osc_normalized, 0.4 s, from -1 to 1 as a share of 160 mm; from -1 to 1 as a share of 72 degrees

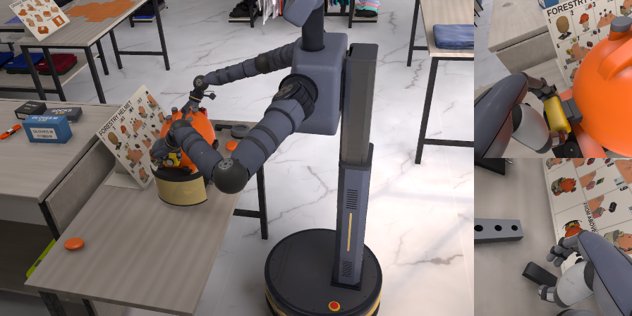R 652 -221 46, 0 0 -100, 51 86 0, 38, tips 15 20 125, 23 73 125, 6 73 125, -10 40 66, -21 39 60. L 513 246 236, 0 -37 -93, -100 -4 1, 47, tips 14 -17 124, 23 -79 125, 6 -79 125, -10 -43 56, -22 -42 51. Base. Camera -190 1424 1163, 29 -76 -58, -95 -30 -9

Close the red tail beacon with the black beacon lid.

[0.001, 0.002, -0.166, -0.004, -0.005, -0.006, 0.21, 0.000, 0.000, 0.000, 0.000, 0.000, 0.000, 0.000, 0.000, 0.000, 0.000, 0.000, 0.000, 0.000, 0.000, 0.000, 0.000, 0.000, 0.000, 0.000, 0.000, 0.000, 0.33, 0.000, 0.000, 0.000, 0.000, 0.000, 0.000, 0.000, 0.000, 0.000, 0.000, 0.000, 0.000, 0.000, 0.000, 0.000, 0.000, 0.000, 0.000]
